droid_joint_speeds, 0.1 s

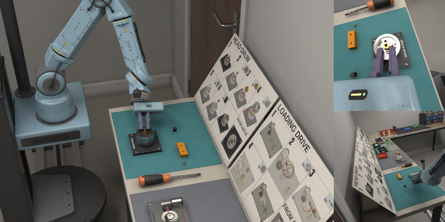R joints 1 31 -37 133 -110 44 -37, 350 -354 863, -13 -87 -47, -99 10 8, 13. Torso joints 382. Base. Camera 118 -1781 2006, 17 78 -60, 97 -23 -2

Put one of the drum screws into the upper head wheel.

[-0.01, -0.03, -0.01, 0.02, -0.02, 0.01, 0.00, 0.69, 0.000, 0.000, 0.000, 0.00]
